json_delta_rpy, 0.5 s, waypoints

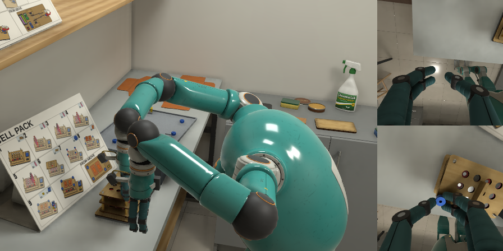R 439 162 99, 1 0 -100, 14 -99 0, 9, tips 0 -15 144, 12 13 146, -12 9 145. L 361 393 171, 0 0 -100, -8 -100 0, 17, tips 0 18 145, 12 -17 146, -12 -17 147. Base. Camera 229 1321 858, 3 -91 -41, -100 -6 6

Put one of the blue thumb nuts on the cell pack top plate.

{"right": {"position": {"x": -0.5, "y": -0.8, "z": 1.1}, "rotation": {"roll": 0.0, "pitch": 0.0, "yaw": 9.4}, "grip": 0.12, "thumb": {"thumb_x": 0.0, "thumb_y": -2.0, "thumb_z": 0.0}, "index": {"index_x": 0.0, "index_y": 2.6, "index_z": 0.0}, "middle": {"middle_x": 0.0, "middle_y": 2.6, "middle_z": 0.0}}, "left": {"position": {"x": -0.2, "y": -0.3, "z": 0.2}, "thumb": {"thumb_x": 0.0, "thumb_y": 0.1, "thumb_z": 0.0}, "index": {"index_x": 0.0, "index_y": 0.5, "index_z": 0.2}, "middle": {"middle_x": 0.0, "middle_y": 0.7, "middle_z": 0.0}}}
